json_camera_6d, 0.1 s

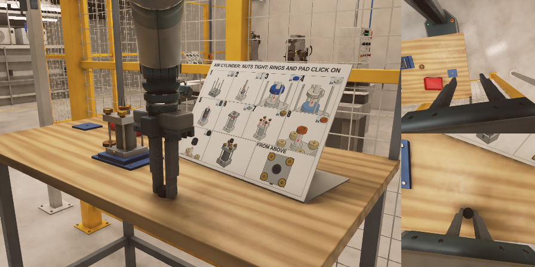R -75 115 714, 1 97 24, 77 15 -62, 29. L -640 -473 1268, 1 97 24, -79 -14 60, 70. Base. Camera 1140, -1 -97 -24
{"right": {"position": [-0.075, 0.115, 0.714], "rotation": [0.642, -0.186, 0.744, 0.767, 0.147, -0.625], "gripper": 0.029}, "left": {"position": [-0.640, -0.473, 1.268], "rotation": [-0.614, 0.191, -0.766, -0.790, -0.139, 0.598], "gripper": 0.070}, "base": [0.000, 0.000, 0.000]}

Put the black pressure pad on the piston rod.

{"right": {"position": [-0.076, 0.105, 0.714], "rotation": [0.642, -0.186, 0.744, 0.767, 0.147, -0.625], "gripper": 0.019}, "left": {"position": [-0.640, -0.473, 1.268], "rotation": [-0.614, 0.191, -0.766, -0.790, -0.139, 0.598], "gripper": 0.070}, "base": [0.000, 0.000, 0.000]}
